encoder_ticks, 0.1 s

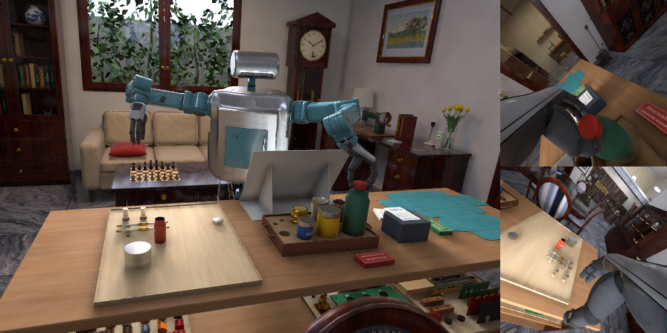R joints 128 81 -104 118 85 -69 28, 468 -360 1093, 0 0 -100, 98 18 0, 67, tips 16 6 124, 24 87 125, 7 88 126. L joints 111 41 -110 61 75 -110 127, 555 466 1036, 0 0 -100, 40 -92 0, 45, tips 15 -13 124, 24 -73 125, 6 -73 125. Torso joints 296. Base. Camera 1709 270 1391, -95 -15 -28, -17 98 6
3509,2972,859,3386,3011,1263,2371,67,16,6,124,24,87,125,7,88,126,3316,2518,802,2739,2901,800,3492,45,15,-13,124,24,-73,125,6,-73,125,296,0,0,2048

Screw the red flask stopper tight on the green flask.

3511,2972,860,3387,3013,1262,2371,67,16,5,124,24,87,125,7,88,126,3336,2534,777,2780,2901,828,3456,41,16,-13,124,24,-68,125,6,-70,125,295,0,0,2048
